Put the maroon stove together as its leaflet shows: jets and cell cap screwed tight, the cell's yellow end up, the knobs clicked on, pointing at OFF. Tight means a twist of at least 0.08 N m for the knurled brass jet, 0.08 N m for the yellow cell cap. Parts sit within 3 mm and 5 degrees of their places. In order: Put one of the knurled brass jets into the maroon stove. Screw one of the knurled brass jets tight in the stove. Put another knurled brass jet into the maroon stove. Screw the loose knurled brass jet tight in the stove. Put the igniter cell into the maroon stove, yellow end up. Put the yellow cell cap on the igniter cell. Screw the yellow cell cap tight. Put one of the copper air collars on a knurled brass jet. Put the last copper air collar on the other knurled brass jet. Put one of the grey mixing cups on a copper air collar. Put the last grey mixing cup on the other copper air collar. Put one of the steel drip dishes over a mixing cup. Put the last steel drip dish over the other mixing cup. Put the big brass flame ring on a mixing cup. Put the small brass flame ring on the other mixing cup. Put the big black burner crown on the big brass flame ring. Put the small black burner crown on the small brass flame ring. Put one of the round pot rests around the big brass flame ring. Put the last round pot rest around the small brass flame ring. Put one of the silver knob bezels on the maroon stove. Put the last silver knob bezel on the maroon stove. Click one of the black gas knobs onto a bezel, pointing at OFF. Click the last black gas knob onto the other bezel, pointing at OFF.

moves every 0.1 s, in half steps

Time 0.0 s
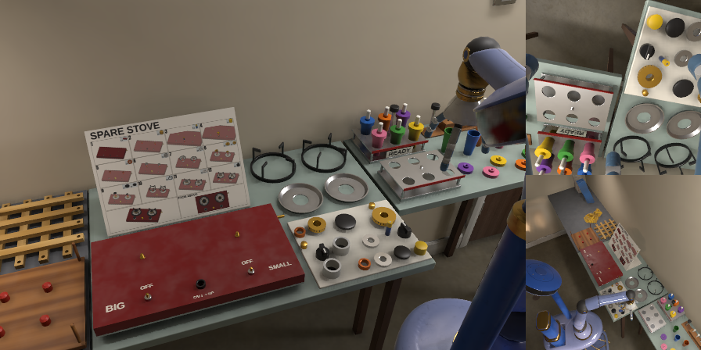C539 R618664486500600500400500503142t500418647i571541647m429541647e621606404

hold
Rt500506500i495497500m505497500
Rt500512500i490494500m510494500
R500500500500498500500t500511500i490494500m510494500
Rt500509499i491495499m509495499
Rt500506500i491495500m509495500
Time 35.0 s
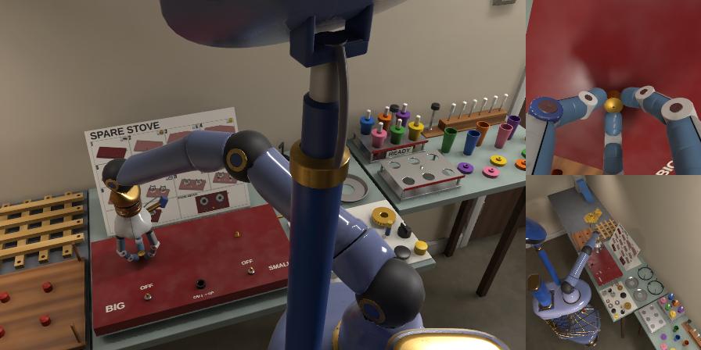C539 R422715446500600500524500403015t500484647i514508647m487507647e493620421

R501500498500558500500t500502499i498498499m503499499
R501500498500590500500t500507496i491495495m509495495
R500500500500612500500t500512493i484492490m514491490
R500500500500622500500t500516492i481490488m518489488
R501498498500622500500
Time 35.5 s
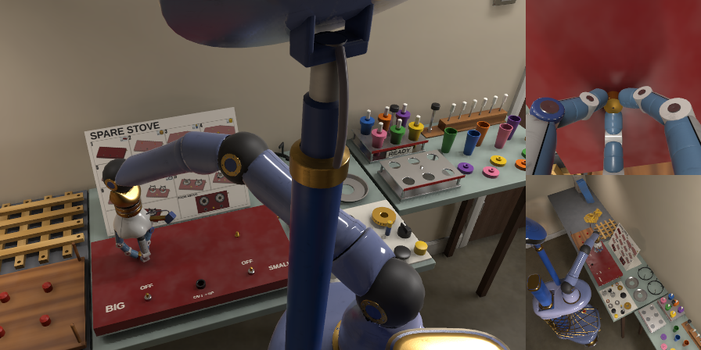C539 R422715446500600500447500415012t500485647i513507646m489507647e491619417

R501498498500624500500
R501498498500624500500
R501498498500624500500m517489489
R501498498500622500500
R501498498500622500500
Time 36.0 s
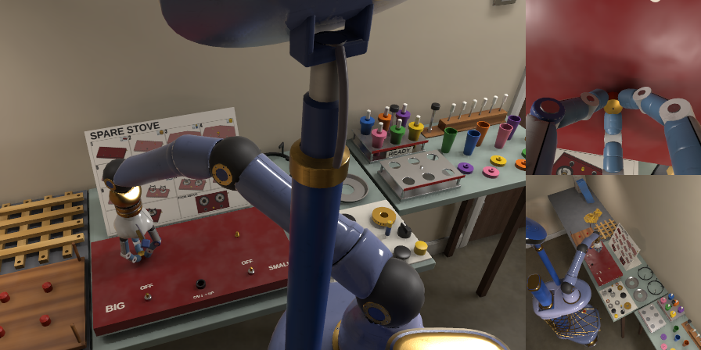C539 R422715446500600500401500510012t500486647i512507646m488507647e488618412

R501498498500624500500
R501498498500622500500
R501498498500616500500
R501498498500580500500
R501498498500540500500
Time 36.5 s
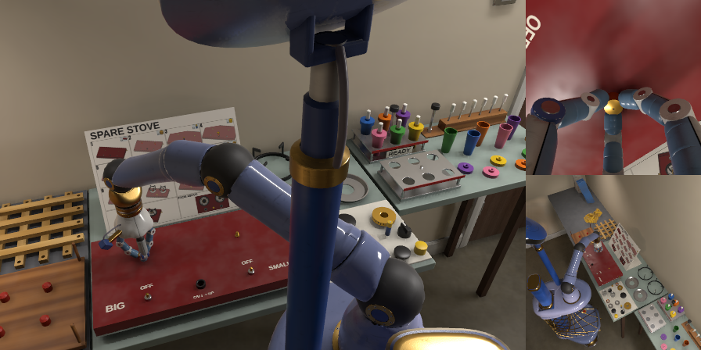C539 R422715446500600500454500589012t500486646i512508646m488507647e485618407

R501496498500514500500
hold
hold
R501498498500528500500
R501498498500558500500
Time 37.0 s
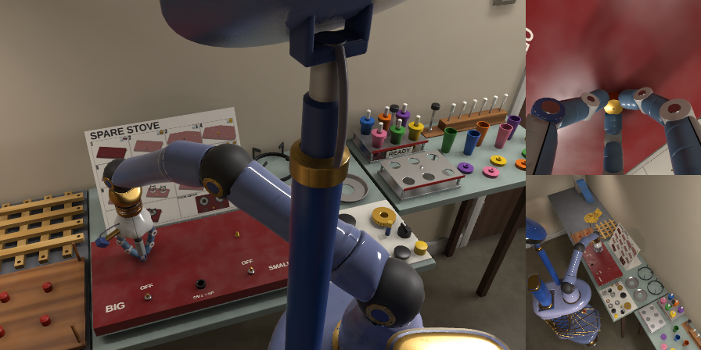C539 R422715446500600500462500593012t500486646i512508646m488507647e484618406

R501498498500570500500
R501498498500570500500
R499498497500562500500i482491490m517487488
R498498499500554500500
R498498499500550500500t500513493i480493489m516484488
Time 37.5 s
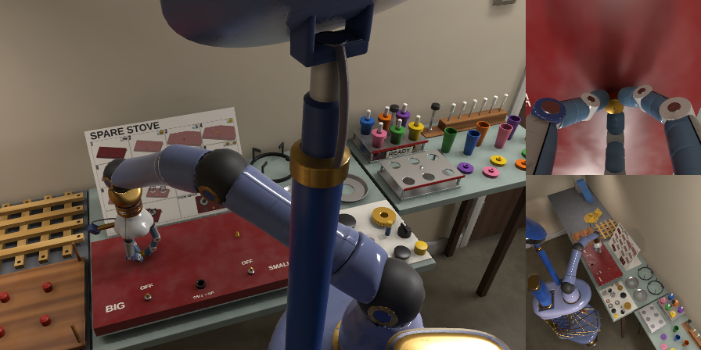C539 R422715446500600500524500597012t500487646i514506647m489509647e483618403

R500498500500548500500
R500498500500548500500
R498498499500548500500i479495489m514483488
R498498499500548500500
R498498499500546500500i478497489m513481488
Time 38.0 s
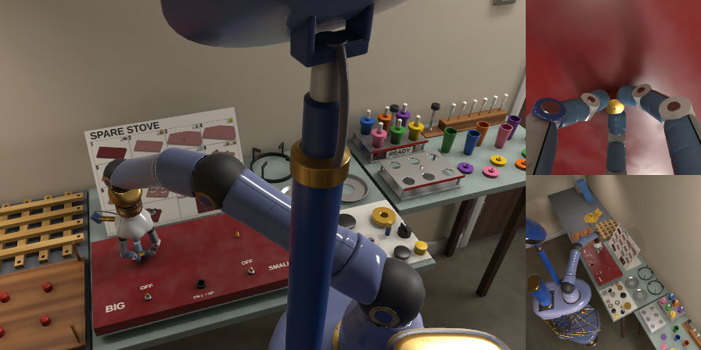C539 R422715446500600499563501578012t500487646i514505647m491510646e481619401

R500496500502536501500
R500496500502524501500
R500500500500488500500i477498489m512480488
Ri477499489m511479488
hold
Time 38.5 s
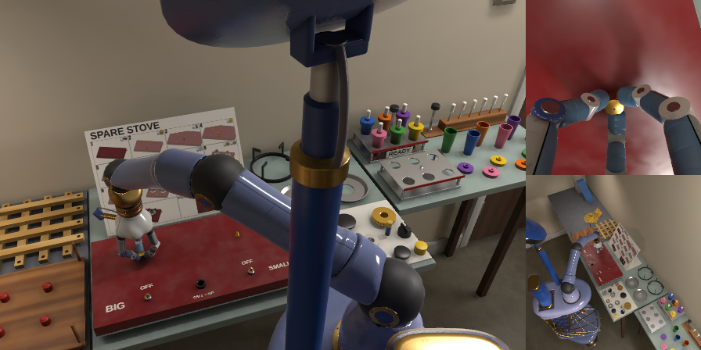C539 R422715446500600500570501572012t500487646i514505646m490509646e481619401

hold
Rt501513493i477499489m512478488
Rt500507497i489498495m508492495
Rt500501500i500499500m501500500
Rt500499500i501500500m500501500
R500498500t500498500i501501500m499501500
R500492500t500498499i501502499m498500499
R500480500t500497499m498501499
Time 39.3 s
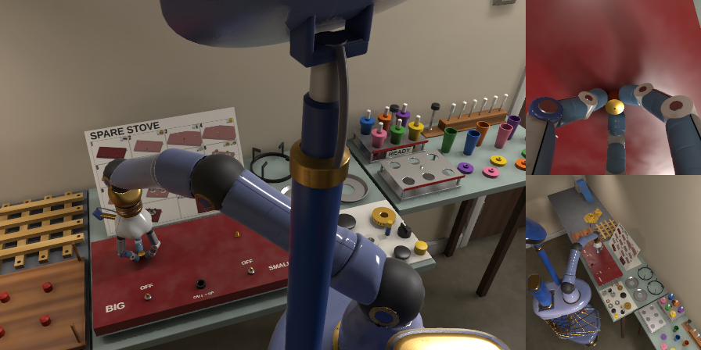C539 R422714446500600500570500572017t500484646i516506647m488511647e481619401

R515466501500490500500t500494500i505505499m493502499
R538456505500474500500i504504500m493501500
R568456511498452499500t500496501i503504501
R596462517498430499500t500498500
R615472520500416500500i500501500m499499500
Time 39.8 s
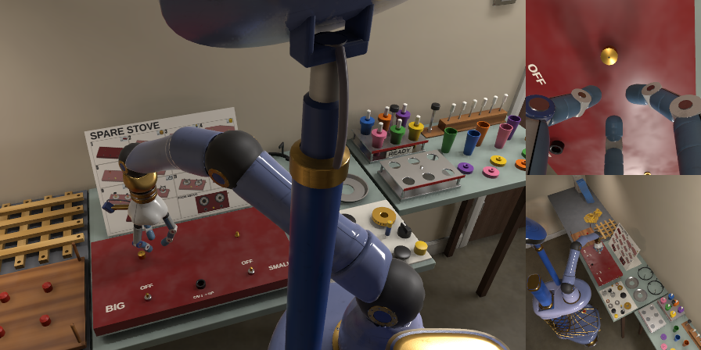C539 R434705448500600500544501590029t500478647i520511647m481512646e490605401

R624480519500410500500
R626486520498410499500
R626492520499408497500
R626498520501408498500
R626500520501408498500
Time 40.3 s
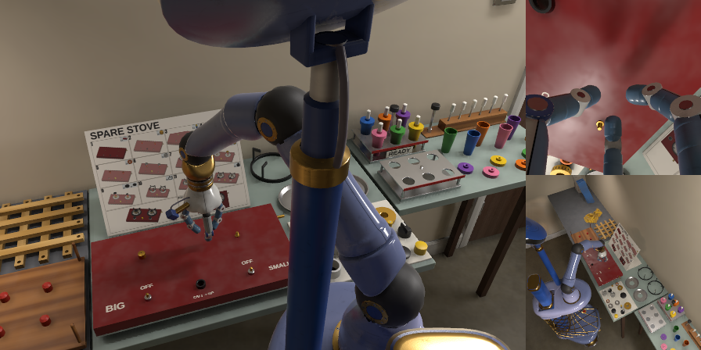C539 R466702454499600500464499593029t500477646i520511646m480511646e511589406

R627504523498410499500
R625506522498410499500
R624510519499410497500
R624514519501408498500
R626520520501408498500
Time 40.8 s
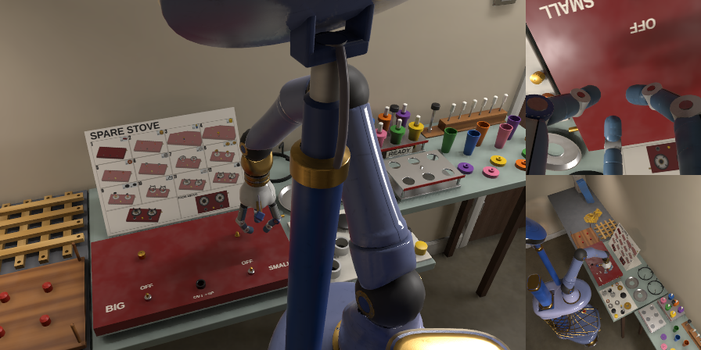C539 R499704460499600500407499537029t500477646i520511646m480511646e531583411

R623528521499410497500
R611534518499418497500
R592540515500432500500
R564540511500452500500
R535534506501474498500
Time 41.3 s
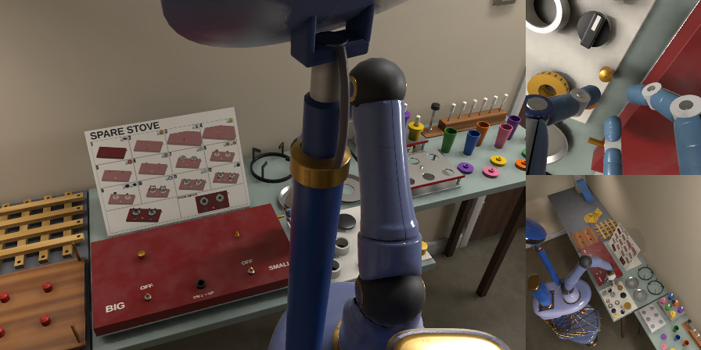C539 R525713464499600500404499473029t500477646i520511646m480511646e546585419

R513524502501490498500
hold
hold
hold
R500512500
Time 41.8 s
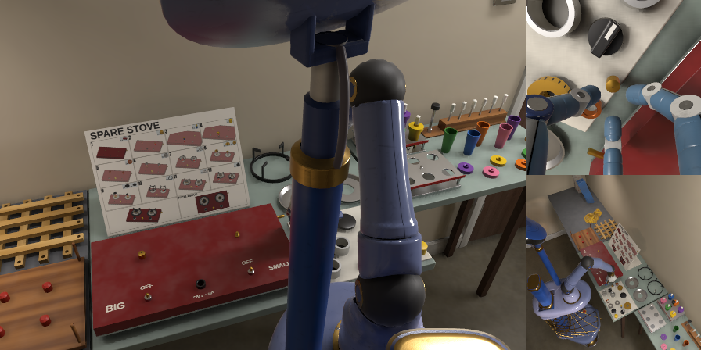C539 R527716465500600500405500468029t500477646i520511646m480511646e546586421

R501526503
R499540502
R500546500t500502500i498499500m502499500
R500538500t500504500i496498500m504498500
R500524500t500504500m504498500
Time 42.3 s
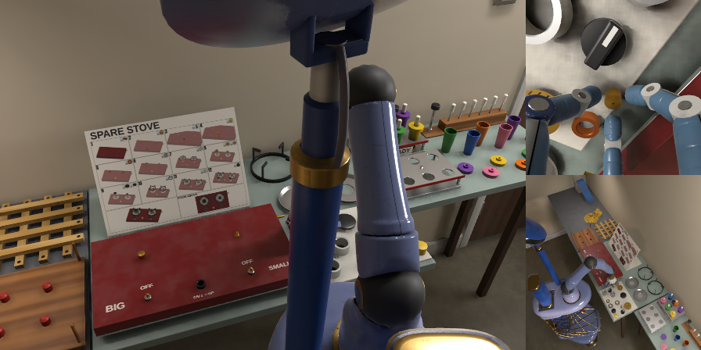C539 R527725465500600500405500468026t500479646i518510646m482510647e545592427

R500512500t500504500i496498500m504498500
Rt500504500i496498500m504498500
Rt500504500i496498500m504498500
Rt500504500i496498500m504498500
Rt500499500i500499500m502499500
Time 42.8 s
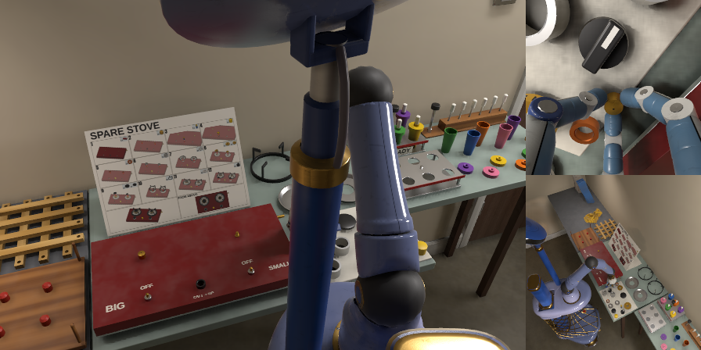C539 R527727465500600500405500468016t500484647i514508647m486508647e544593428

Rt500504498i495497497m505497497
Rt500508496i490494494m510494494
Rt500511495i486492492m513492492
R500498500i487493493
R500486500m512493493
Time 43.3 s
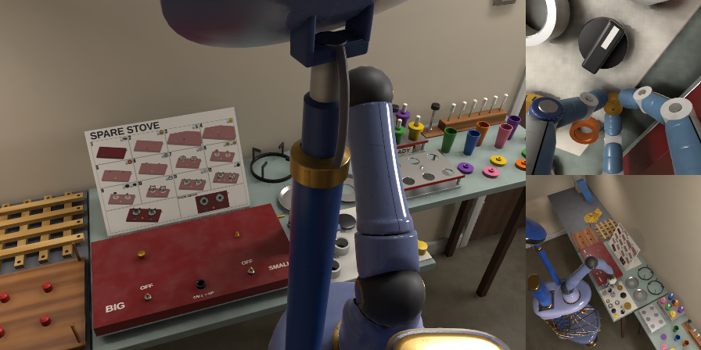C539 R527727465500600500405500468012t500485646i513507646m488507646e544593428

R498472499500498500500
R489446499500490500500
R476428500500476500500
R446422501500452500500e496468458
R418432500498428499500
